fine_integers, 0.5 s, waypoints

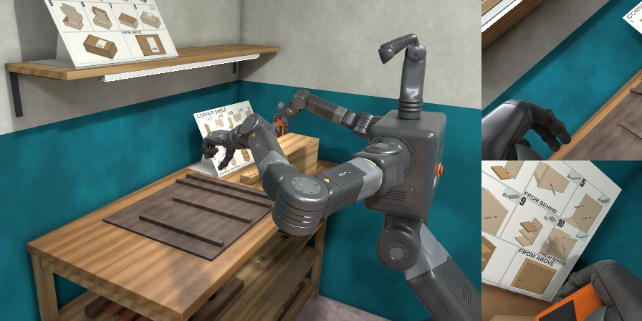R 638 -501 155, 6 -5 -100, 90 -42 8, 34, tips -2 21 122, 22 67 125, 7 74 126, -12 68 122, -28 68 109. L 497 269 272, 41 -11 -91, -88 23 -42, 38, tips 15 -20 124, 24 -73 125, 6 -73 125, -10 -40 66, -21 -39 60. Base. Camera -141 1244 689, 46 -82 -34, -86 -50 3
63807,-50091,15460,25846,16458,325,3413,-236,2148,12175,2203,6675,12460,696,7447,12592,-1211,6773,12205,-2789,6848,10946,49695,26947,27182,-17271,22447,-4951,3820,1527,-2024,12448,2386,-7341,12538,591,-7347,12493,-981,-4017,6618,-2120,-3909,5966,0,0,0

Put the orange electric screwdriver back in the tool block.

63801,-50039,15572,25861,16468,345,3884,-232,1890,12192,2203,6983,12494,632,7749,12626,-1303,7017,12125,-2789,7102,10946,49686,26980,27175,-17278,22449,-4968,3838,1536,-2022,12449,2388,-7357,12540,593,-7351,12489,-986,-4019,6677,-2055,-3862,5981,-4,-3,1
